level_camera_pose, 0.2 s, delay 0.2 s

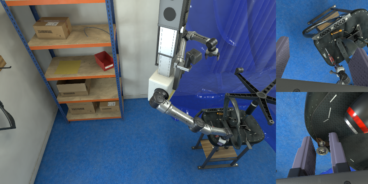R 759 1487 779, 0 100 0, 53 0 85, 24. L 701 945 1372, 33 94 6, 78 -24 -58, 94. Base. Camera 1585, -1 72 70, 100 1 0
R690872445500600500553500585024 L675736593533594506578476442094 B500500500

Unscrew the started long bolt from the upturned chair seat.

R690872445500600500599500512024
